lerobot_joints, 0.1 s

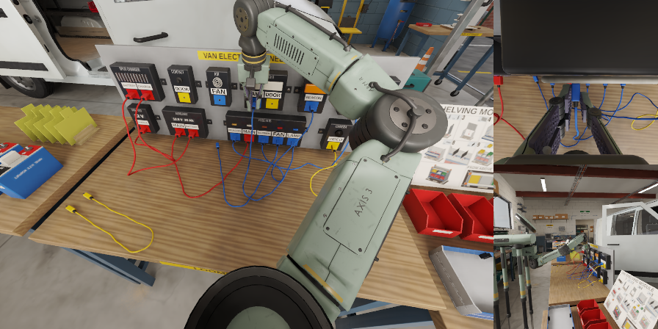R joints 39 112 -74 85 100 -97 50, 802 71 238, 25 0 -97, 0 -100 0, 13. Torso joints 600. Base. Head 8 46. Camera 236 12 531, 69 10 -72, 15 -99 0
{"j1.pos": 38.7, "j2.pos": 112.0, "j3.pos": -74.5, "j4.pos": 84.7, "j5.pos": 100.0, "j6.pos": -97.0, "j7.pos": 49.6, "grip.pos": 11, "t1.pos": 599.9, "forward.pos": 0.0, "left.pos": 0.0, "turn_left.pos": 0.0, "pan.pos": 8.4, "tilt.pos": 46.0}

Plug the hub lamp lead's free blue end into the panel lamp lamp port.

{"j1.pos": 38.1, "j2.pos": 111.8, "j3.pos": -74.8, "j4.pos": 83.6, "j5.pos": 99.3, "j6.pos": -96.7, "j7.pos": 49.0, "grip.pos": 0, "t1.pos": 599.9, "forward.pos": 0.0, "left.pos": 0.0, "turn_left.pos": 0.0, "pan.pos": 8.4, "tilt.pos": 46.0}
